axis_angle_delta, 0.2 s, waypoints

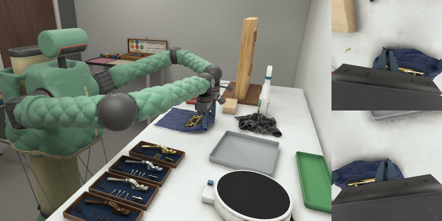R 734 202 39, 8 1 -100, 6 -100 0, 7. L 722 372 38, 8 1 -100, 6 -100 -1, 7. Base. Camera 1041 -834 558, -41 82 -39, 89 45 0

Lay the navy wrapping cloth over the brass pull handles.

right position: -1.0 -0.1 1.2; rotation: 0.04 -1.00 0.00 4.9; gripper: 0.6
left position: -0.9 0.0 1.1; rotation: 0.04 -1.00 0.00 4.9; gripper: 0.5
base: 0.0 0.0 0.0
